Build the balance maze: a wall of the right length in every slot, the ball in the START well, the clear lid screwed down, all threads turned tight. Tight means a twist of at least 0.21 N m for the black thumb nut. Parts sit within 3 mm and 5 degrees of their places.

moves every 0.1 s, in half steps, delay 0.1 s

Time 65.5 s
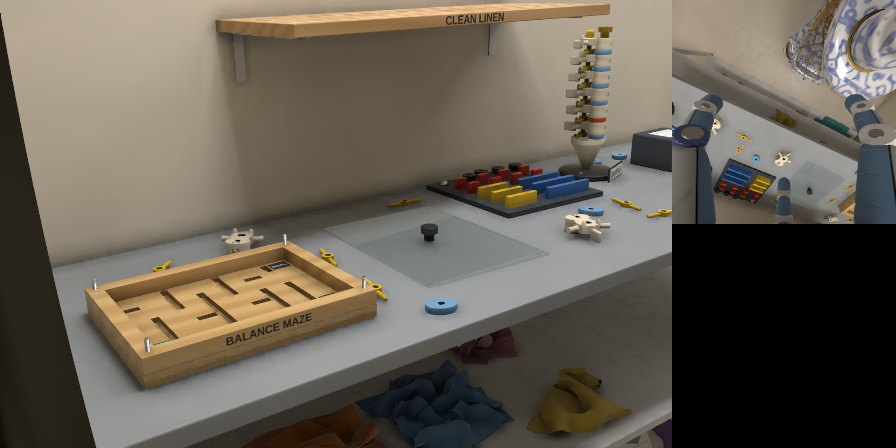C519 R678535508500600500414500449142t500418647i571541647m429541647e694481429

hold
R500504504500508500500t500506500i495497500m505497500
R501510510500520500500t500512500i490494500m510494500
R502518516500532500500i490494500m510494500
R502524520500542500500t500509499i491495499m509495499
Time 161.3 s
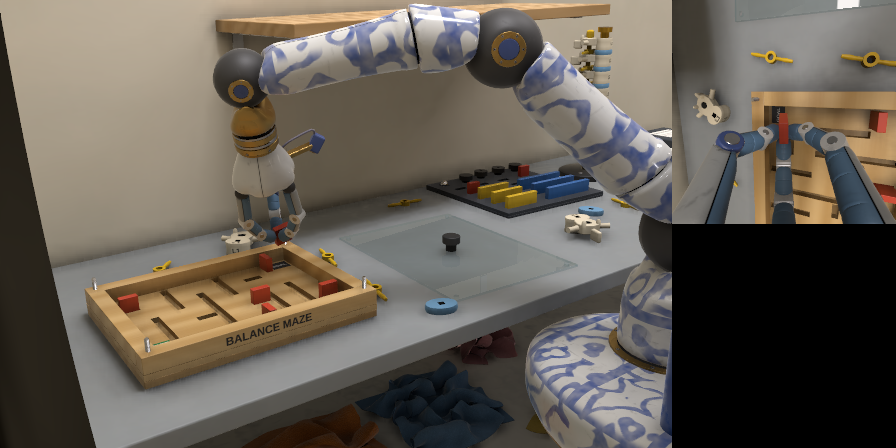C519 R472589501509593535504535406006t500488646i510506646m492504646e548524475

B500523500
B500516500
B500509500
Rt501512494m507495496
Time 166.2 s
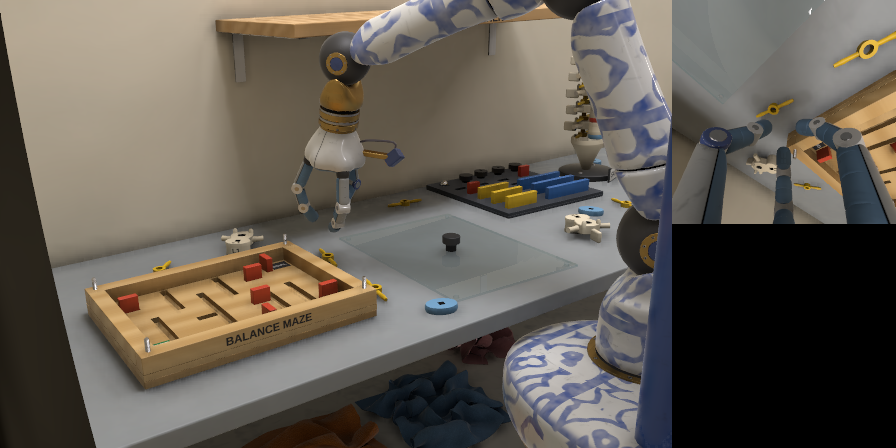C519 R500590525485597517426500432032t500476646i521512646m479512646e578503478

R592500582489562525500
R590500582487562526500
R588500583483560526500
R588502585479558529500
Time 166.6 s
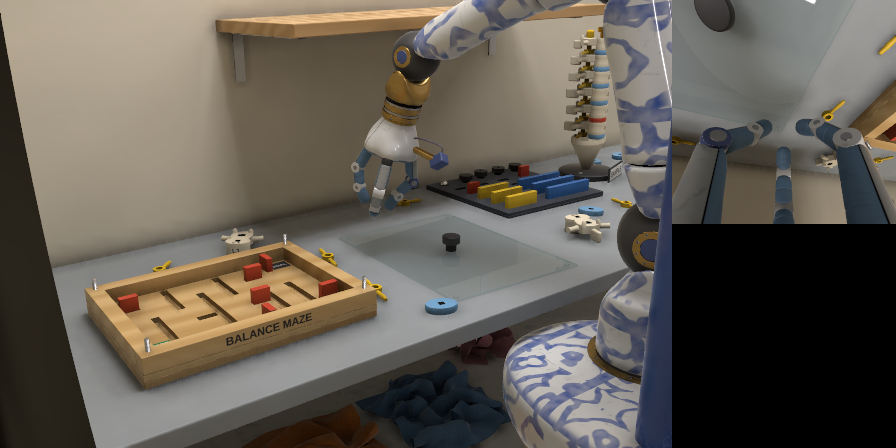C519 R520590543473595516406478475032t500476646i521512646m479512646e588500477

R588502587477558529500
R584502587475556529500
R583504589471554529500
R583504593465550528500
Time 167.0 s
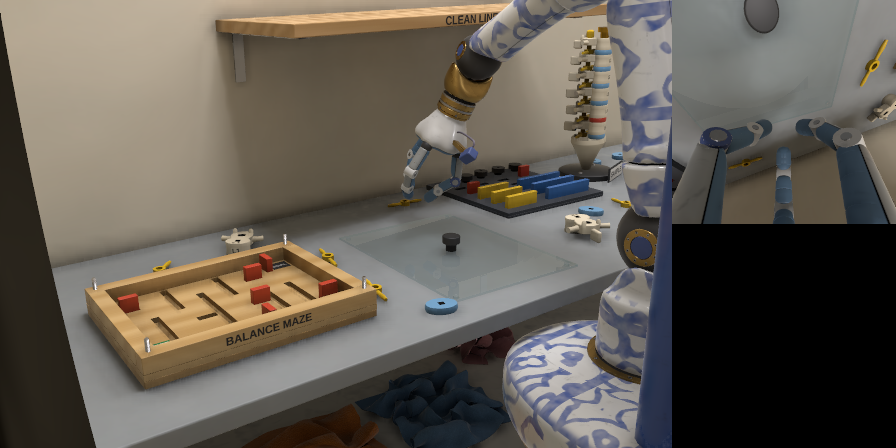C519 R538591562458590513413456522032t500476646i521512646m479512646e591501484

R579508598461544525500e482532593
R574512602456538521500
R566512607453528513500
R563512610454520505500
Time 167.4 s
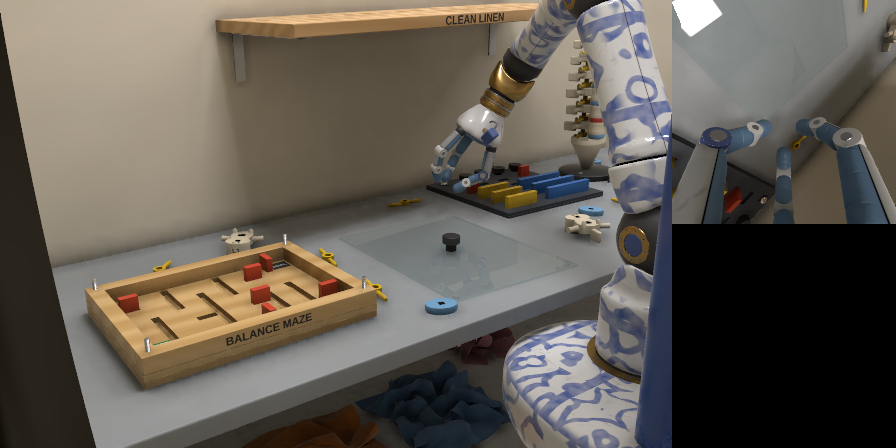C519 R557592587447584494432461563032t500476646i521512646m479512646e588512509

R549512599461514492500
R536508587470510483500
R526508574479514474500
R521510558492520465500
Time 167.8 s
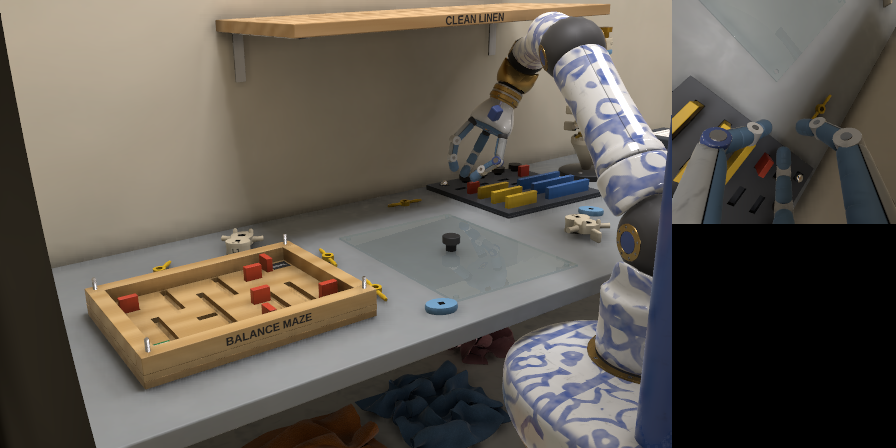C519 R565594603456588481436483575032t500476646i521512646m479512646e589535533

R513510543502522462500
R506508532508522465500
R505508524509520471500
R504506514507516477500
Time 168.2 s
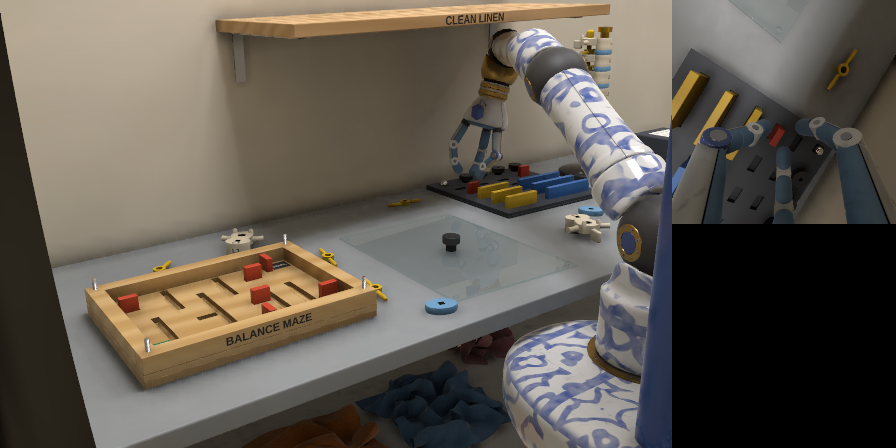C519 R568596611477597489446496584032t500476646i521512646m479512646e584541536

R501504510506512483500
hold
R500500502
hold
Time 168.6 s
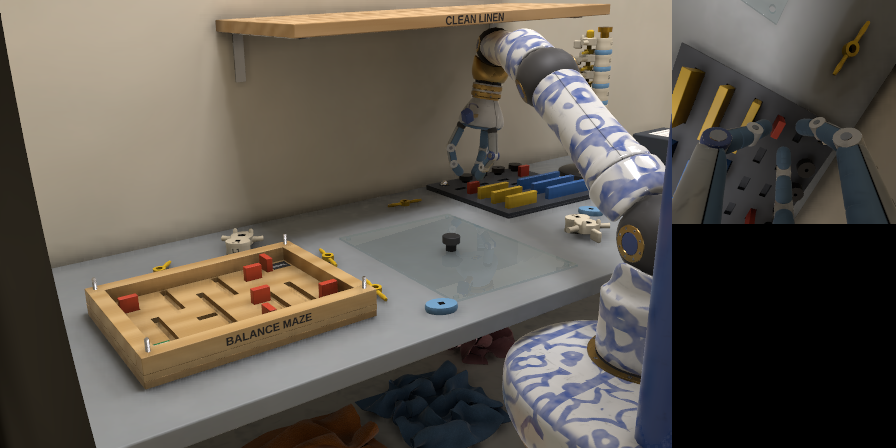C519 R568597612484598493450498587032t500476646i521512646m479512646e582541535

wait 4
R498500498
hold
hold
hold
